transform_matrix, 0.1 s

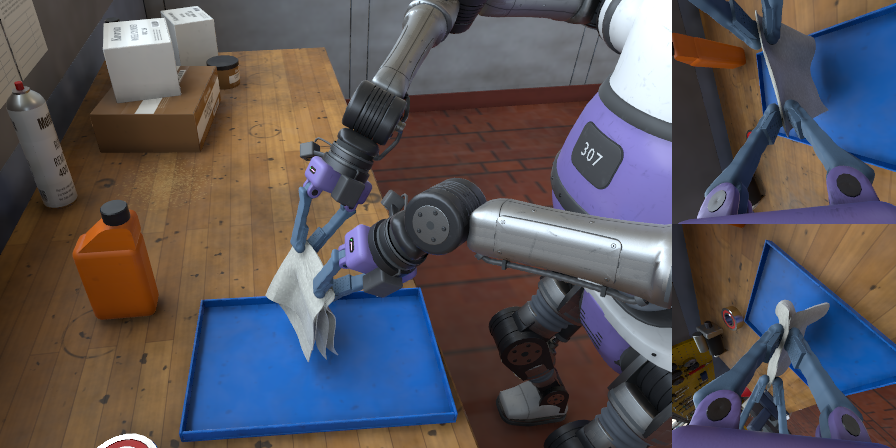R 663 110 149, 50 25 -83, -83 -14 -54, 3. L 642 208 152, 55 -36 -75, -83 -13 -55, 4. Camera 709 722 645, -12 -79 -60, -99 15 0
right matrix: 0.249 -0.829 0.501 0.663 -0.958 -0.135 0.253 0.110 -0.142 -0.543 -0.828 0.149; gripper: 0.003
left matrix: -0.102 -0.826 0.555 0.642 -0.925 -0.126 -0.358 0.208 0.365 -0.550 -0.751 0.152; gripper: 0.004

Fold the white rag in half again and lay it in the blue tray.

right matrix: 0.135 -0.805 0.577 0.676 -0.982 -0.030 0.189 0.139 -0.135 -0.592 -0.795 0.144; gripper: 0.006
left matrix: -0.234 -0.804 0.547 0.669 -0.906 -0.023 -0.422 0.240 0.352 -0.594 -0.723 0.146; gripper: 0.000
